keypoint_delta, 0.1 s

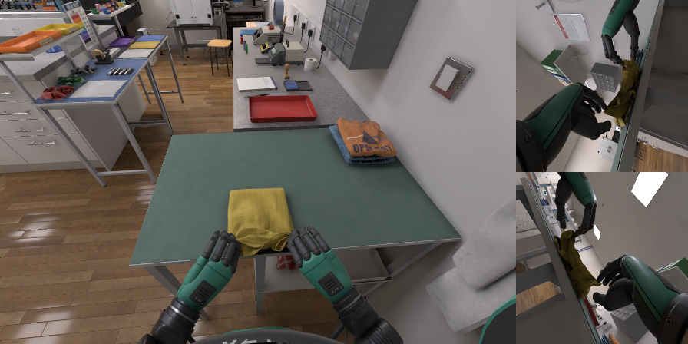R 99 478 224, -19 38 91, -63 -75 18, 22, tips 15 28 125, 21 66 125, 4 65 125, -12 66 121, -28 68 109. L -75 475 211, 5 39 92, -71 66 -24, 23, tips 15 -27 125, 21 -66 126, 4 -66 125, -13 -66 121, -28 -68 110. Base. Head -5 45. Camera 1427, 0 72 69, 100 0 0

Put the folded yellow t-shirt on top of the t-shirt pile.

R512496494504504498499497500t500499500i500502500m500502500r500502500l500502500 L488496492497503498504497501t500501500i500499500m500499500r500498500l500498500 B500500500 E500500
